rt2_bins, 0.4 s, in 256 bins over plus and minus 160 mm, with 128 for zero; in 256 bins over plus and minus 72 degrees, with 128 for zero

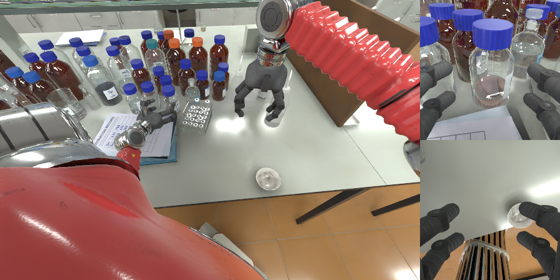R 449 180 1046, 0 0 -100, 46 -89 0, 62, tips 18 -39 147, 18 38 147, -18 38 147, -18 -38 147. L 384 555 891, 89 40 -22, 41 -91 0, 78, tips 18 47 147, 18 -47 147, -18 -47 147, -18 47 147. Camera 82 47 1389, 47 39 -80, 64 -77 0

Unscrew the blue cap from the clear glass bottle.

0 128 128 128 128 128 128 129 128 128 128 128 128 128 128 128 128 128 128 128 163 143 110 128 128 128 99 128 133 128 128 122 128 128 122 128 128 134 128
